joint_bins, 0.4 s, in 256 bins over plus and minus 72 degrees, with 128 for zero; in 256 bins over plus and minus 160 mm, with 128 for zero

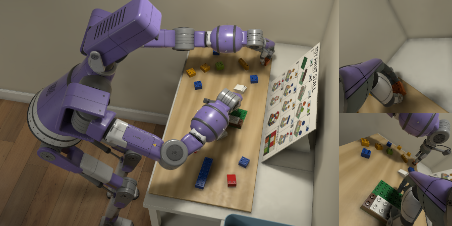R joints 99 17 -69 79 77 -65 -20, 558 68 41, 0 -2 -100, 26 96 -2, 28, tips 16 18 106, 16 77 108, 7 44 74, -10 40 65. L joints 98 24 -38 40 12 -78 62, 713 386 33, -1 0 -100, -55 -84 0, 25, tips 15 -26 124, 24 -67 126, 6 -67 125, -10 -43 56. Torso joints 353. Base. Camera 507 -1076 1498, -10 61 -79, 99 10 -5

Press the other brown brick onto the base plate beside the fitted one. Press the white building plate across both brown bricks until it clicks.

132 129 127 130 131 127 130 80 129 128 128 128 128 128 128 128 128 128 128 128 128 128 128 129 128 128 128 29 128 128 128 128 128 128 128 128 128 128 128 128 129 128 128 128
